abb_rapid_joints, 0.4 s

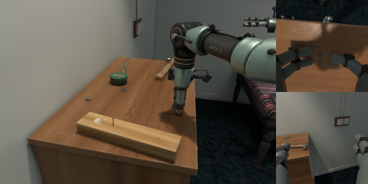R joints 2 25 91 103 -32 11, 625 -257 1171, 85 53 -7, 53 -85 1, 126, tips 0 -75 146, 12 74 147, -12 74 147. L joints -6 32 100 32 -93 -39, 389 392 972, 0 0 -100, -72 69 0, 32, tips 0 25 129, 12 -24 131, -12 -24 131. Torso joints 944. Camera -17 803 1311, 76 -48 -44, -53 -85 1
T_ROB_R: MoveAbsJ [1.6,24.5,90.9,103.1,-32.2,10.6], vmax, fine, tool0;
T_ROB_R: g_MoveTo 126.1;
T_ROB_R: Set_thumb [0.0,-74.9,145.6];
T_ROB_R: Set_index [11.5,73.6,146.7];
T_ROB_R: Set_middle [-11.5,73.6,146.7];
T_ROB_L: MoveAbsJ [-6.1,31.6,100.0,31.5,-92.6,-38.6], vmax, fine, tool0;
T_ROB_L: g_MoveTo 31.7;
T_ROB_L: Set_thumb [0.0,24.7,129.4];
T_ROB_L: Set_index [11.5,-24.1,130.8];
T_ROB_L: Set_middle [-11.5,-24.1,130.8];
Set_torso [944.4];

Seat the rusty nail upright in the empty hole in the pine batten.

T_ROB_R: MoveAbsJ [1.6,24.5,90.9,103.1,-32.3,10.5], vmax, fine, tool0;
T_ROB_L: MoveAbsJ [-5.5,31.4,99.1,31.2,-92.3,-39.2], vmax, fine, tool0;
T_ROB_L: g_MoveTo 22.0;
T_ROB_L: Set_thumb [0.0,19.7,129.4];
T_ROB_L: Set_index [11.5,-19.1,130.8];
T_ROB_L: Set_middle [-11.5,-19.1,130.8];
